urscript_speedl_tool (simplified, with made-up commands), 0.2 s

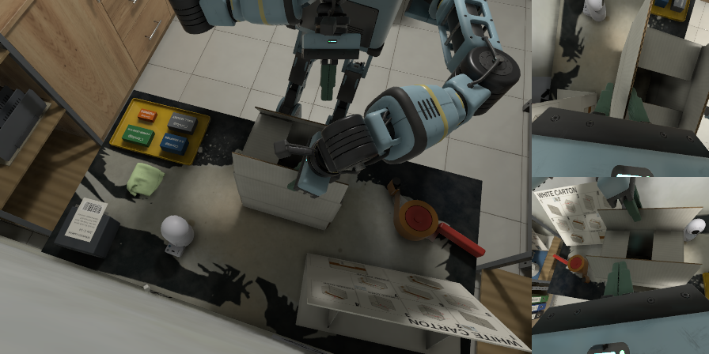R 119 600 451, -2 71 -70, -100 -1 1, 0. L 51 663 281, -34 94 11, 30 0 95, 26. Base. Camera 1727, -2 92 40, 100 2 0

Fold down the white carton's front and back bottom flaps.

right: speedl(in_tool([-0.051, -0.008, 0.063, 0.11, -0.06, -0.08]), a=5)
right: rq_move(243)
left: speedl(in_tool([0.059, -0.010, -0.150, 0.07, 0.06, -0.02]), a=5)
left: rq_move(195)
set_base([0.000, 0.000, 0.00])
